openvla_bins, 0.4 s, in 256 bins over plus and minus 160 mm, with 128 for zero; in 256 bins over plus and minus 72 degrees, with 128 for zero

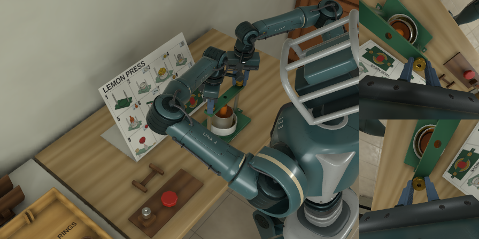R 216 -138 1492, -1 69 73, -100 -4 3, 27. L 107 -44 1402, 0 68 73, -18 72 -67, 27. Base. Camera 2033, 1 -68 -73

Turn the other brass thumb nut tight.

128 128 128 127 186 190 32 128 128 128 128 185 190 32 128 128 128
